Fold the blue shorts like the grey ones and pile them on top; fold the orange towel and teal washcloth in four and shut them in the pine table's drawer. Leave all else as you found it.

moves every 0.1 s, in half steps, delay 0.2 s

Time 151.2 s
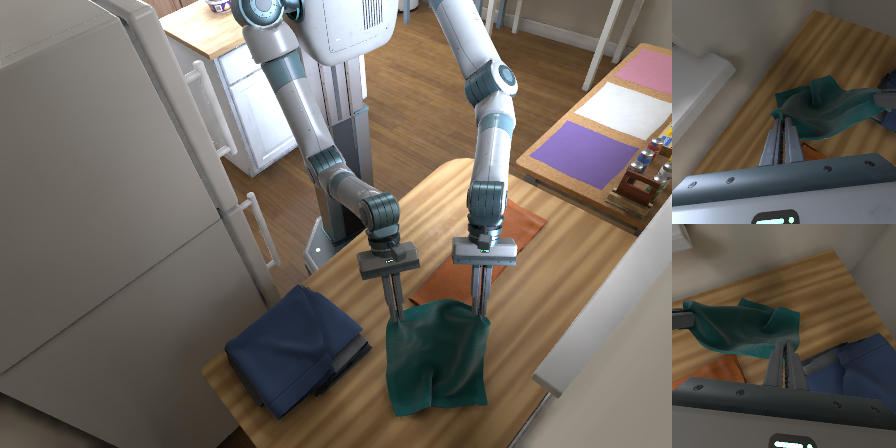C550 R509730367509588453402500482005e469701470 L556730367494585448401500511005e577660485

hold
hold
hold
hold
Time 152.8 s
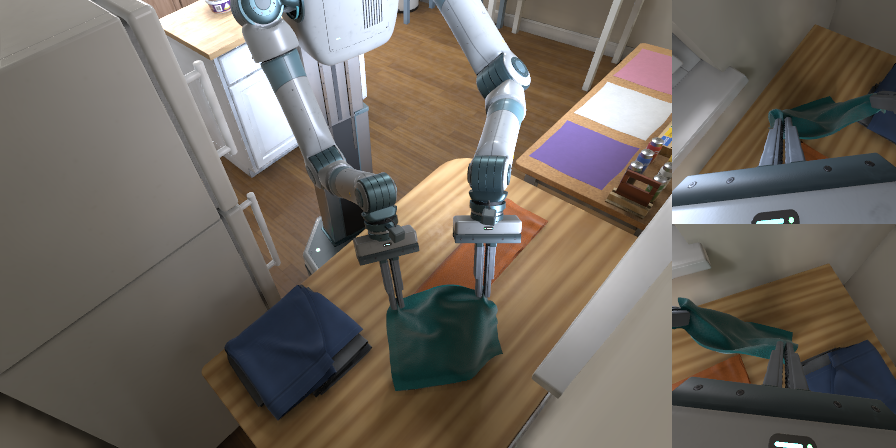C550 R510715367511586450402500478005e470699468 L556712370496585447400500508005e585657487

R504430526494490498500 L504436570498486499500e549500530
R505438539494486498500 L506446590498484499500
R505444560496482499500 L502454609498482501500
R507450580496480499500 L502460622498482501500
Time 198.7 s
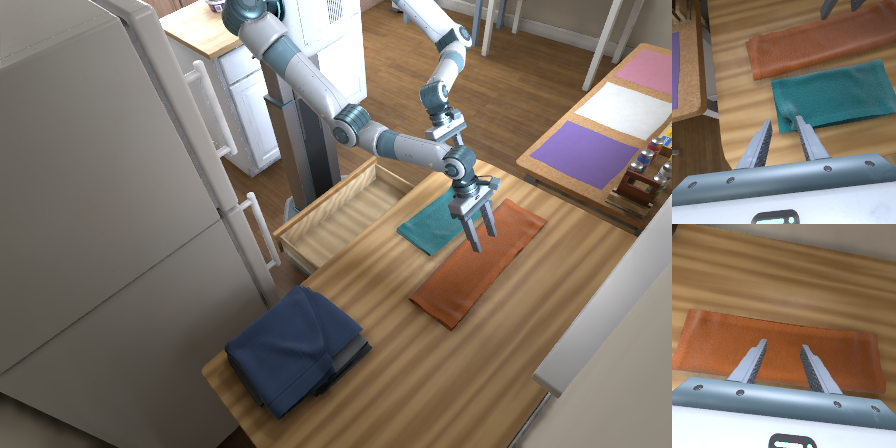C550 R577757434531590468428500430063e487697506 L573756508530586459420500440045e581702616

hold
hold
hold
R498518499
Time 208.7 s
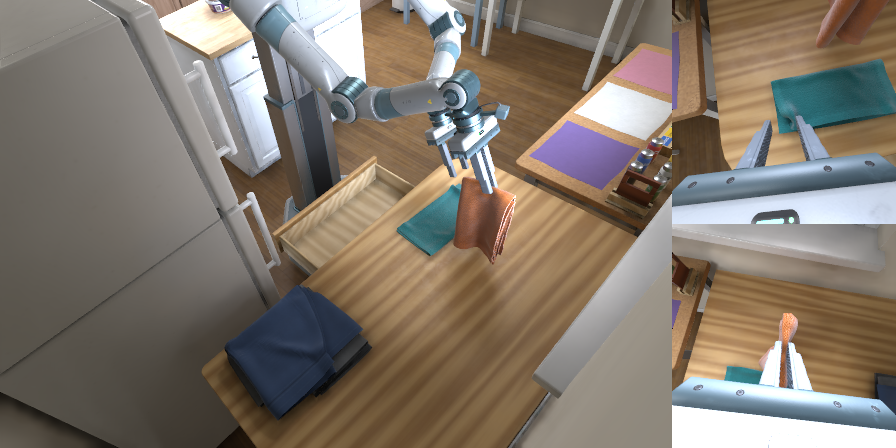C550 R574704437531590468428500430011e488674506 L573756508530586459420500440045e574686617

hold
R496496501
hold
hold
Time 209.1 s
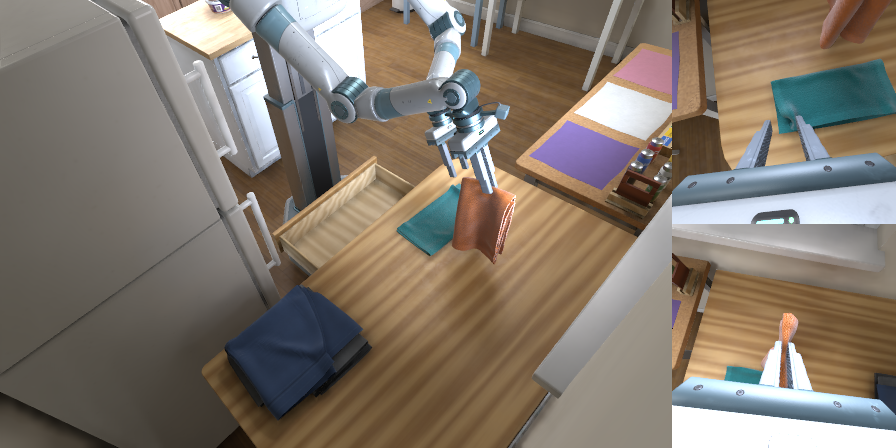C550 R574704437531590468428500430011e488674506 L573756508530586459420500440045e574686617

hold
hold
hold
hold
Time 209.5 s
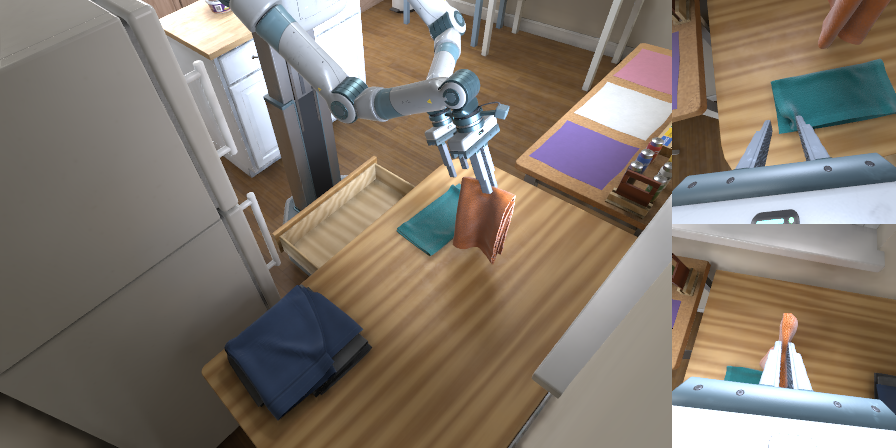C550 R574704437531590468428500430011e488674506 L573756508530586459420500440045e574686617

hold
hold
hold
hold
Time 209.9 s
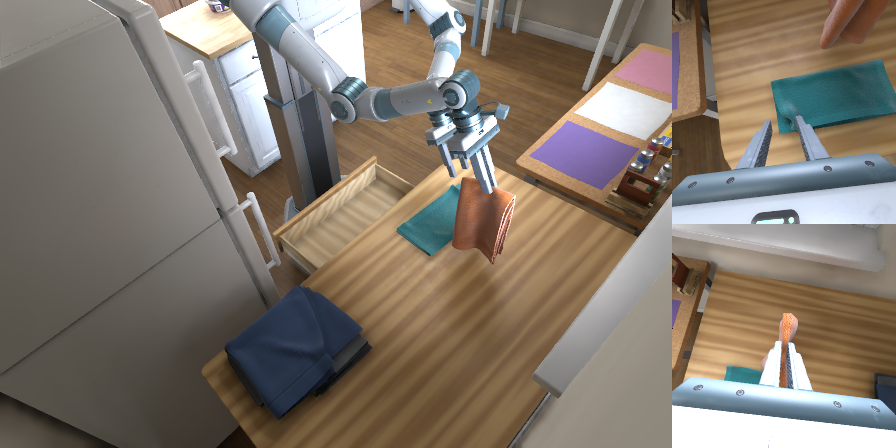C550 R574704437531590468428500430011e488674506 L573756508530586459420500440045e574686617

hold
hold
hold
hold
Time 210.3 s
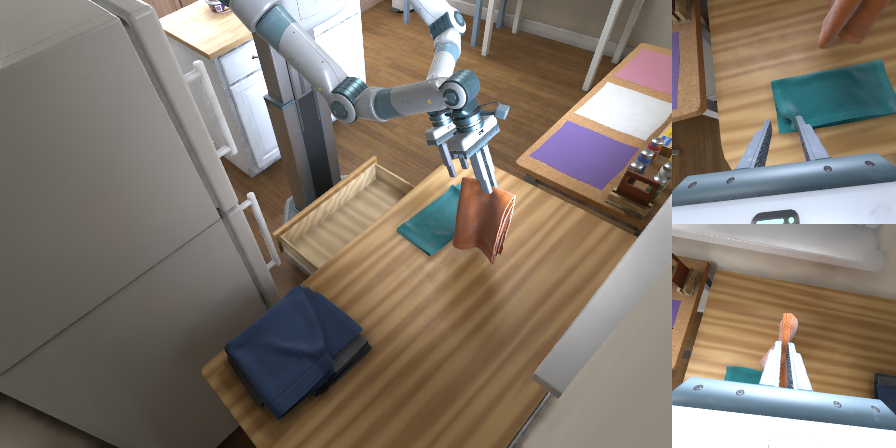C550 R574704437531590468428500430011e488674506 L573756508530586459420500440045e574686617

hold
R486496512
R472498525
R449500543
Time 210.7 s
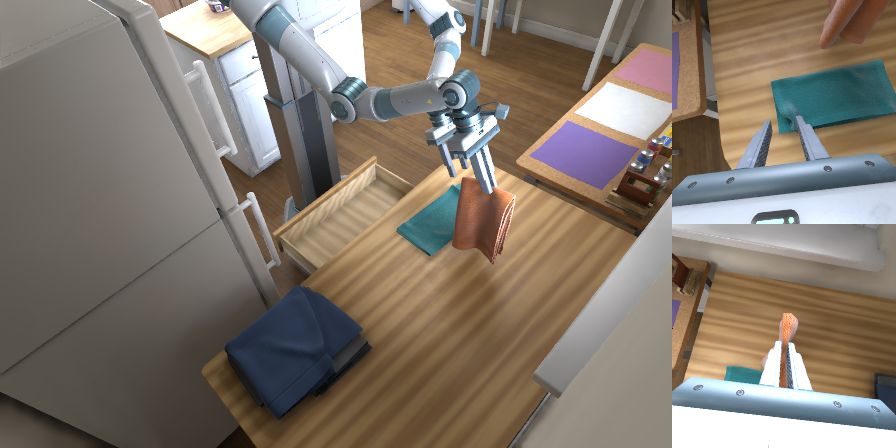C550 R574704437531590468428500430011e488674506 L573756508530586459420500440045e574686617

R434500557501500498500
R424502565
R420502570
R422504570502498501500
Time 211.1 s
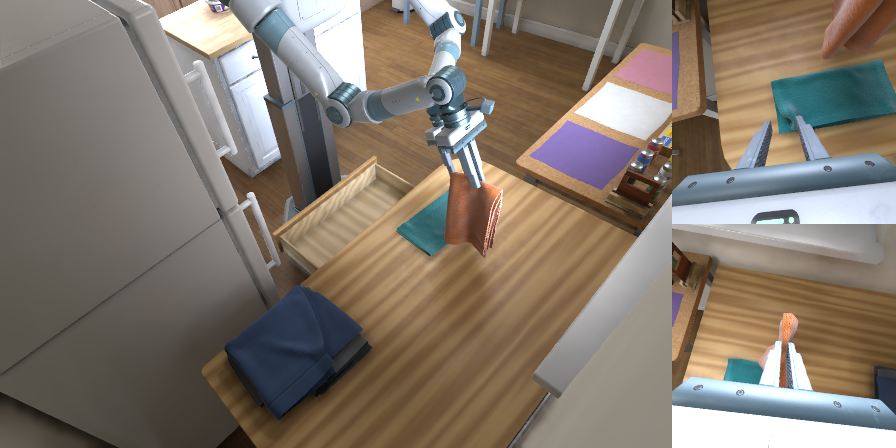C550 R566704444532589468428501430011e484680510 L573756508530586459420500440045e574686617

R421504572
R423506573502498501500
R423504573502500499500
R425504575502500499500
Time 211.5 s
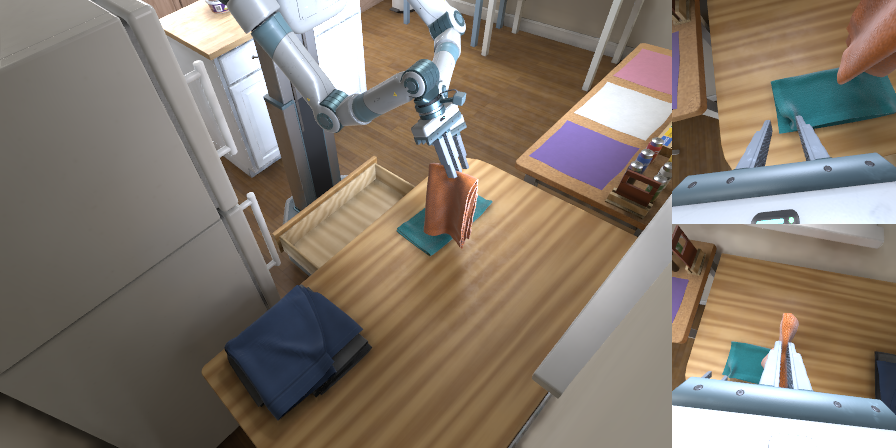C550 R554705456532589469429501430011e476690518 L573756508530586459420500440045e574686617

R425504575502498499500
R427506576503498497500
R427506576503498497500
R429506576503498497500
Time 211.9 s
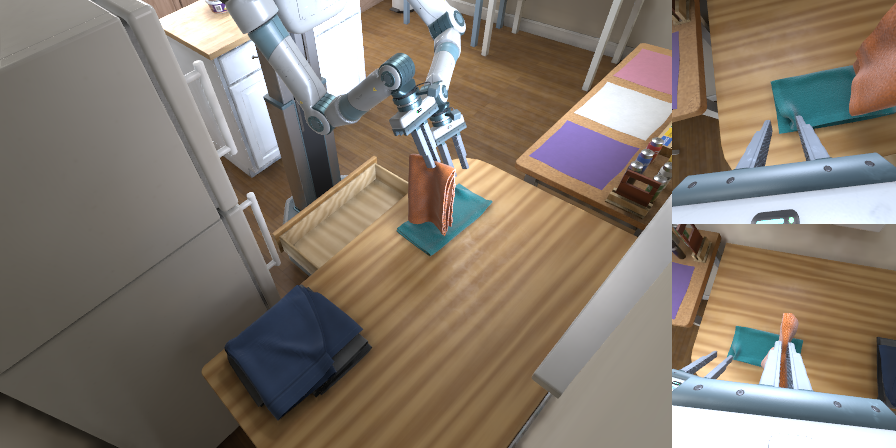C550 R540706469534589470429503429011e465700529 L573756508530586459420500440045e574686617

R428506578503498497500
R428506578503498497500
R428508578504498495500e436528554
R430508577504496495500e433524555
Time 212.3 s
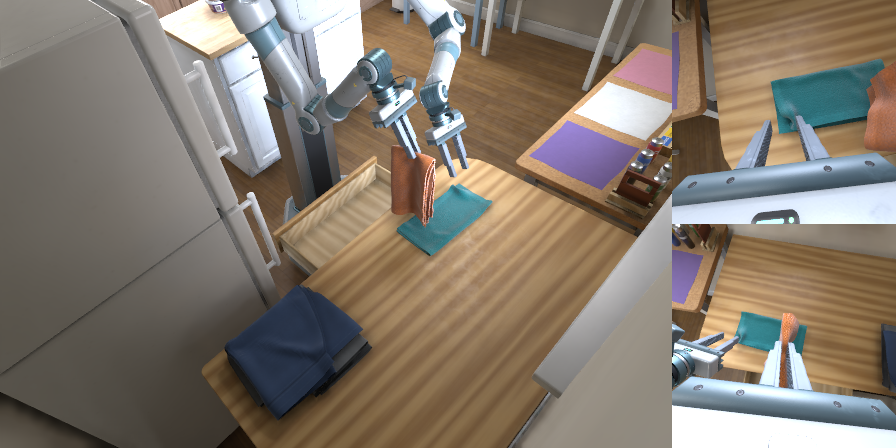C550 R530707480536589471430505429011e458704536 L573756508530586459420500440045e574686617

R430510577
R429512581506496495500
R430514585507496496500
R431518590508494494500
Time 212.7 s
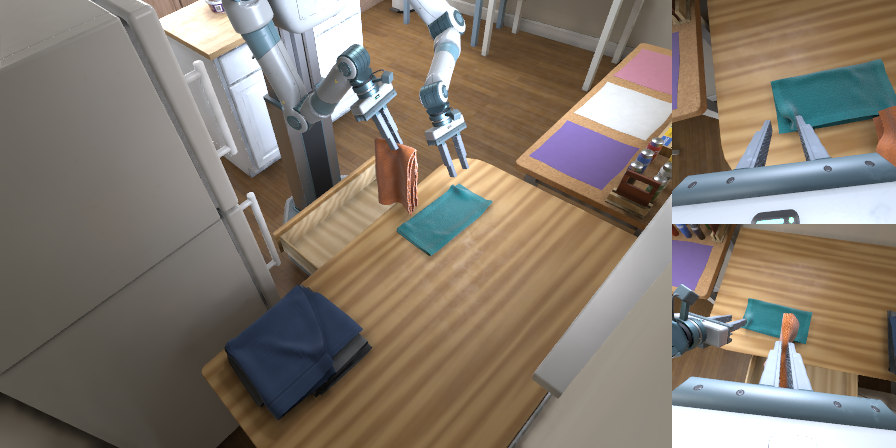C550 R518709495539588473432509427011e444710549 L573756508530586459420500440045e574686617

R435520591510494495500
R444526587510494495500
R455532578510496495500
R470546570508496494500
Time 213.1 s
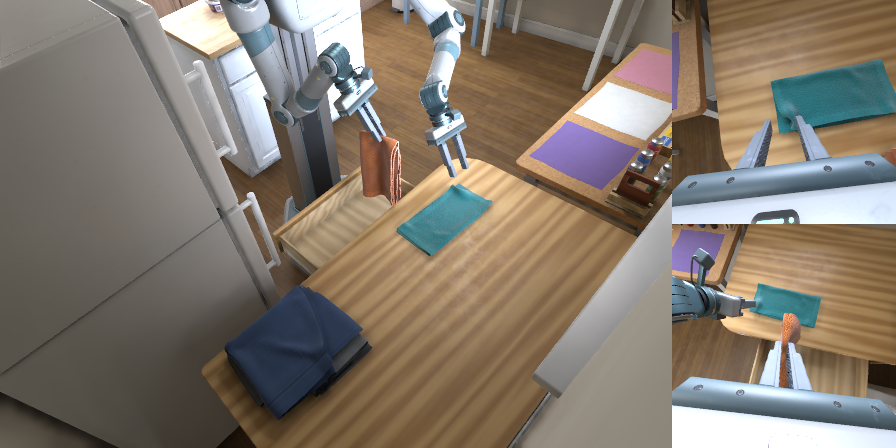C550 R507712509543588479434514426011e431712562 L573756509530586459420500440045e574686617

R481562563508494494500
R494578555509494492500
R502592549507494492500
R507598538507496492500
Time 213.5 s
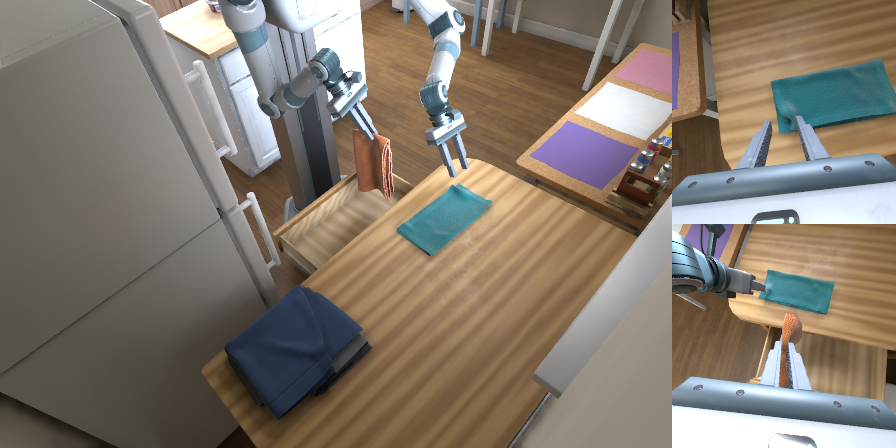C550 R504721520546587484437520425011e418710574 L573756508530586459420500440045e574686617

R510598528506496494500
R509582517504498493500
R507566511504498495500
R504540507
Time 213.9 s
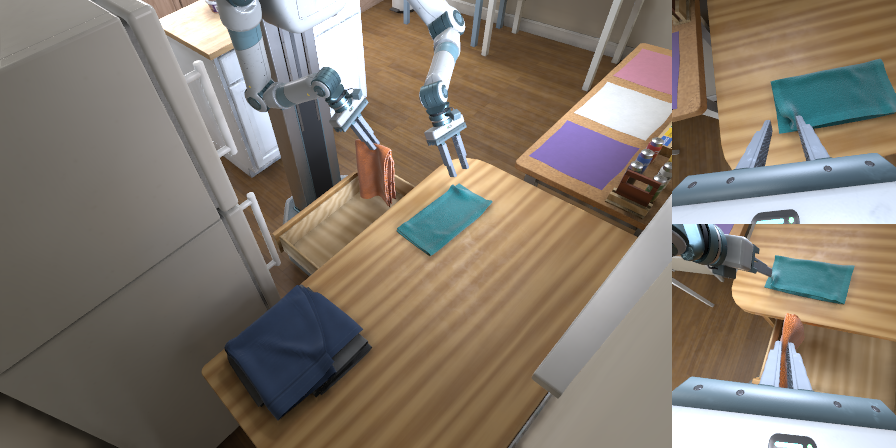C550 R506737525550586489440525424011e408708580 L573756509530586459420500440045e574686617

hold
hold
hold
hold
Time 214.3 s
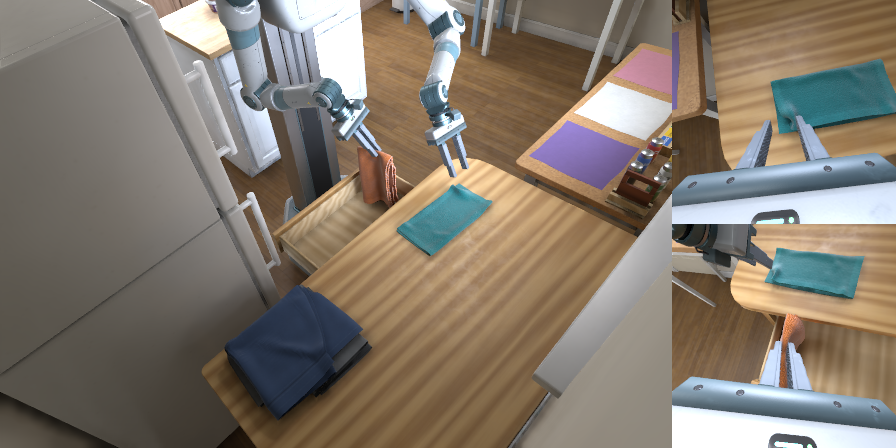C550 R506743526551586490440526424011e406708581 L573756508530586459420500440045e574686617

hold
hold
R500498500
hold
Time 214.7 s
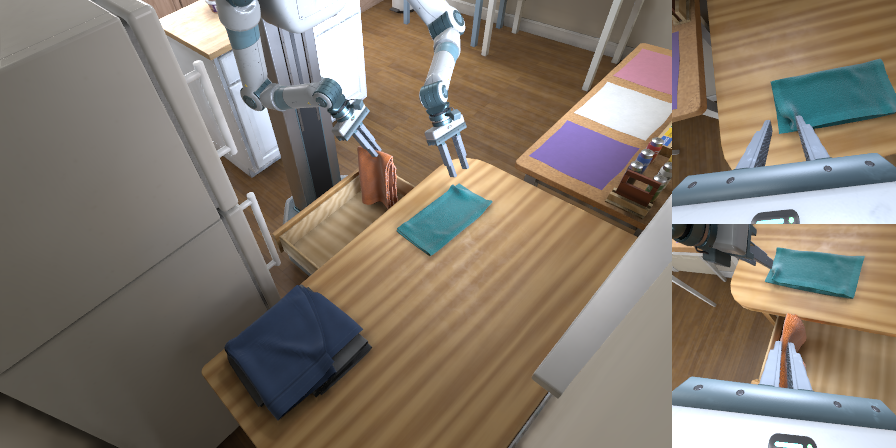C550 R506743526551586490440526424011e406708581 L573756508530586459420500440045e573686617

hold
hold
hold
hold
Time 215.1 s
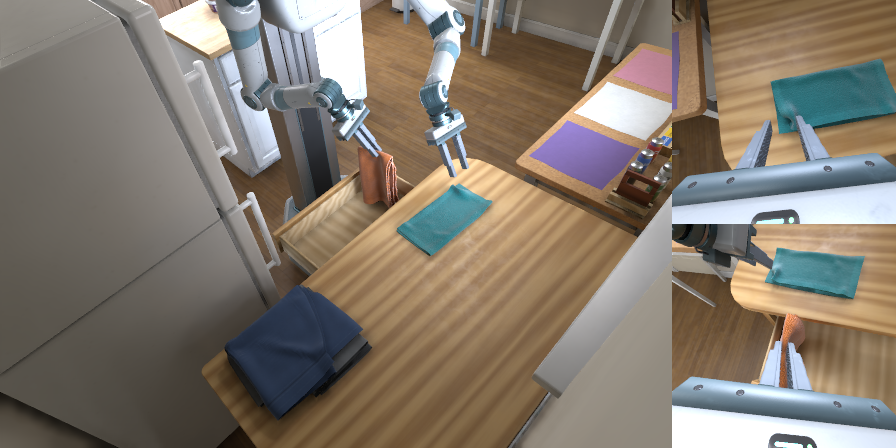C550 R506743526551586490440526424011e406708581 L573756508530586459420500440045e574686617

hold
hold
hold
hold
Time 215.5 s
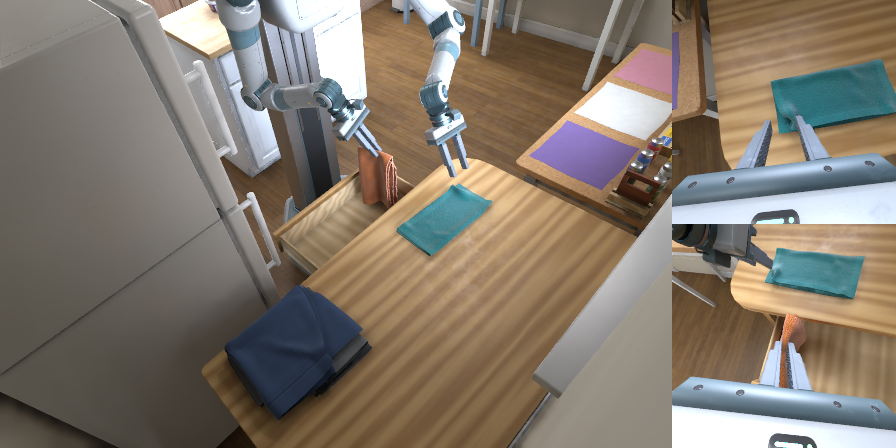C550 R506743526551586490440526424011e406708581 L573756508530586459420500440045e574686617

hold
hold
hold
hold
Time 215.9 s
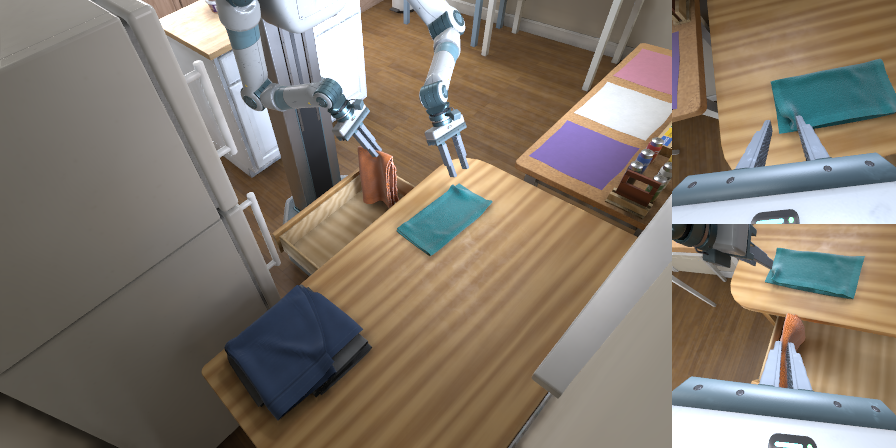C550 R506743526551586490440526424011e406708581 L573756508530586459420500440045e574686617

hold
hold
hold
hold
hold
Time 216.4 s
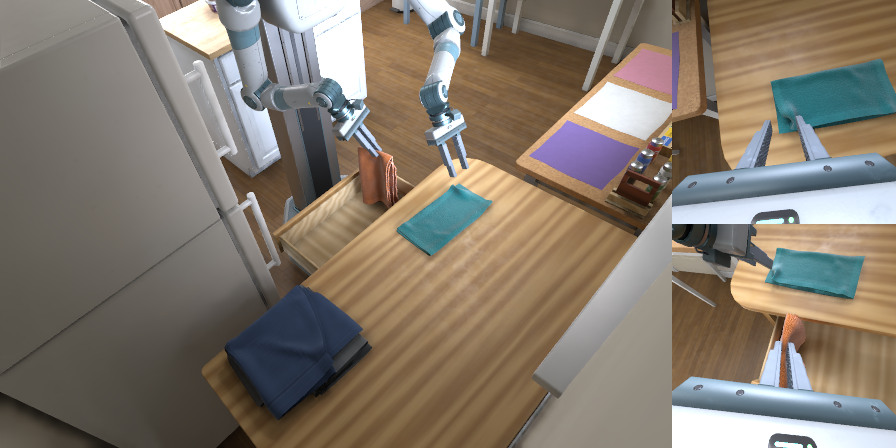C550 R506743526551586490440526424011e406708581 L573756508530586459420500440045e574686617

R493508496
R486518490
R475530478
R468536469
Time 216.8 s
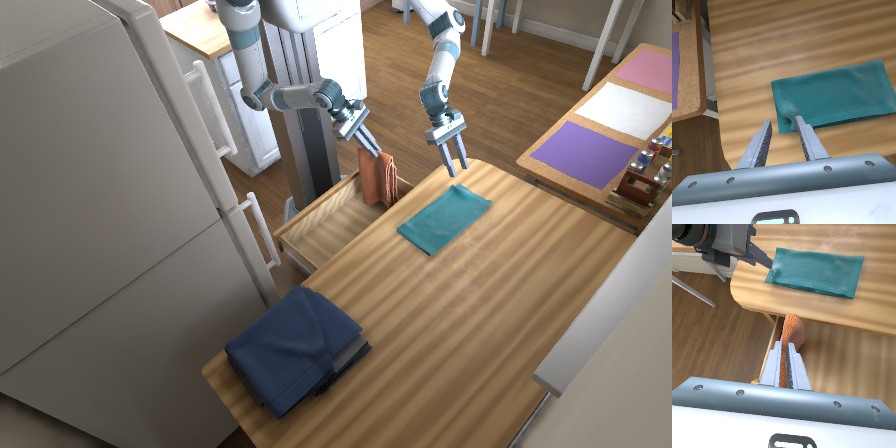C550 R506744525551586490440526424011e405708580 L573756508530586459420500440045e574686617

R459532462
R454524459
R449516455
R448510453
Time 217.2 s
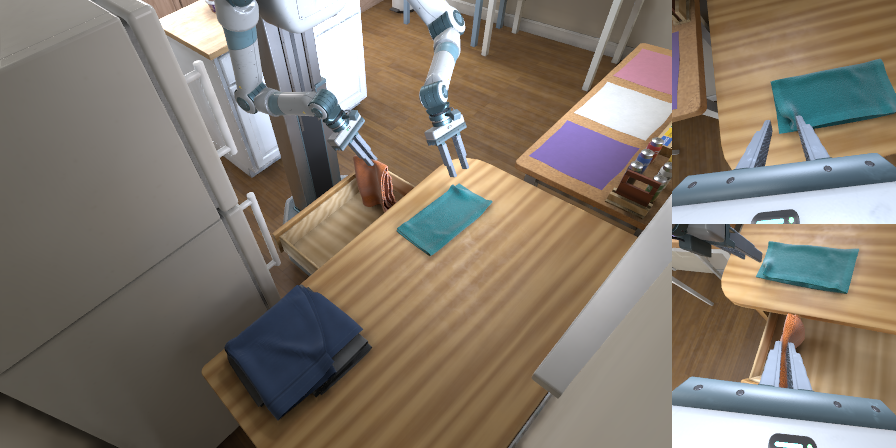C550 R500749520551586490440526424011e399708576 L573756508530586459420500440045e574686617

R446508450
R447508448e461496465
R446512450
R448516453498500501500
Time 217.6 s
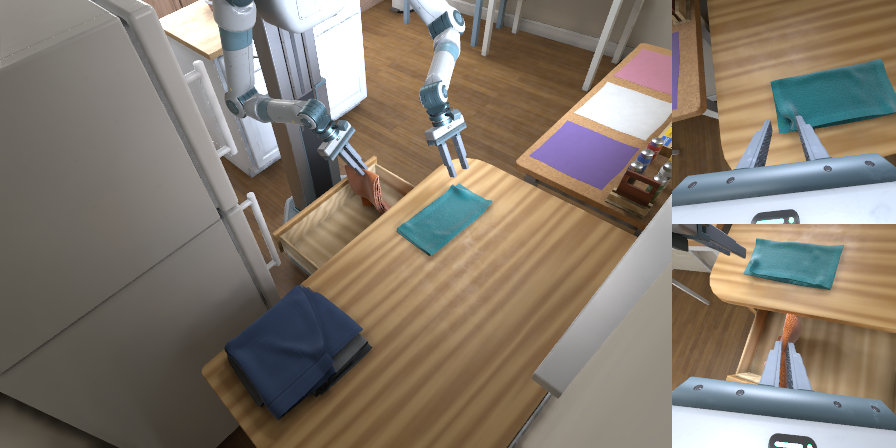C550 R492751511551586490440526424011e391707570 L573756508530586459420500440045e574686617

R449520453
R451522454498502501500
R451526456498502501500
R453532456497502503500
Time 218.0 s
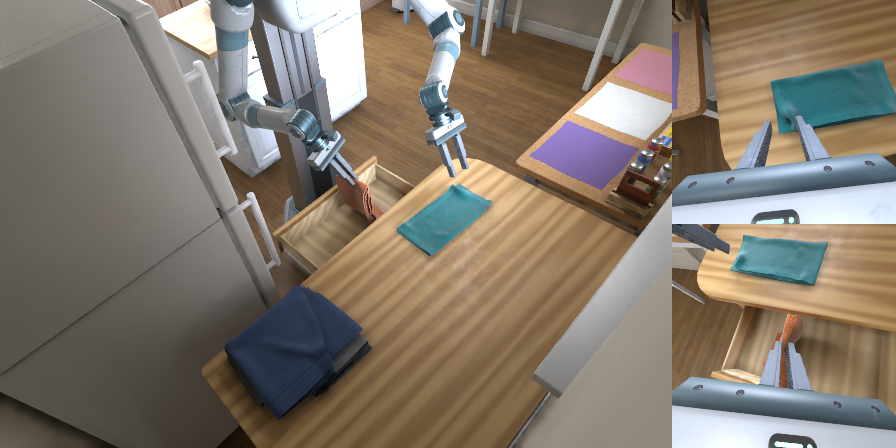C550 R484754504550586489440525424011e386706567 L573756508530586459420500440045e574686617

R453536456
R456538459497502503500
R461534465
R470528474
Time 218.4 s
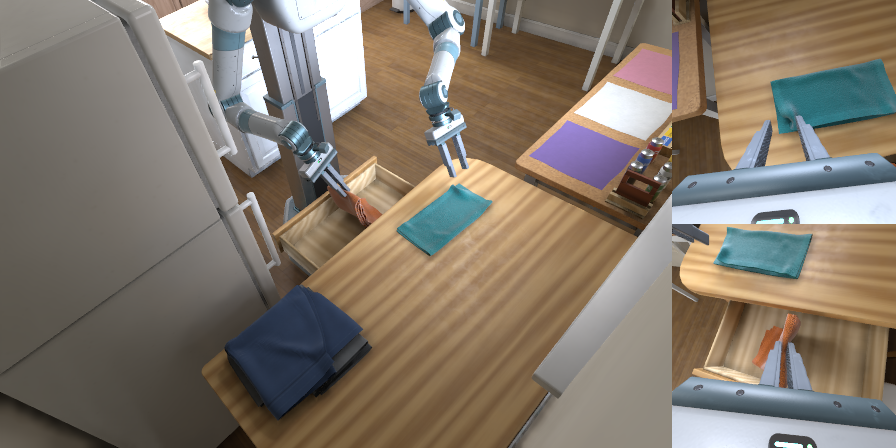C550 R476760496549586487439524424011e379704561 L573756508530586459420500440045e574686617

R482516484
hold
R496502499
hold
